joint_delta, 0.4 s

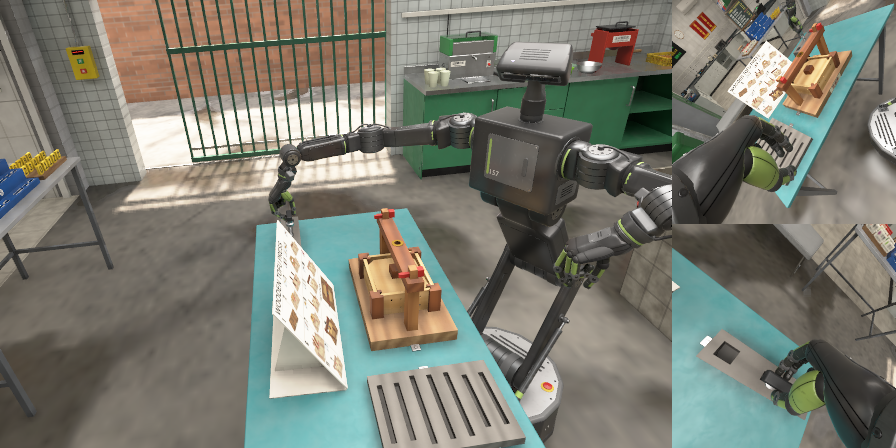R joints 76 56 -72 39 76 -71 12, 535 -589 133, -30 16 -94, 81 -47 -34, 21, tips 15 29 125, 23 64 126, 6 65 125, -10 40 66, -21 39 60. L joints 81 85 -62 100 118 -81 -43, 403 380 310, 1 0 -100, -50 87 0, 19, tips 15 -30 125, 24 -64 126, 6 -64 125, -10 -41 66, -22 -39 59. Torso joints 453. Base. Camera 1233 694 903, -50 -71 -49, -80 60 -6

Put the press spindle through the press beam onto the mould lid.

R494503502504502507501484t501510497i500494498m500496499r500500500l500500499 L500500500500500500500501t500501500m500499500r500500500l500500500 B500500500
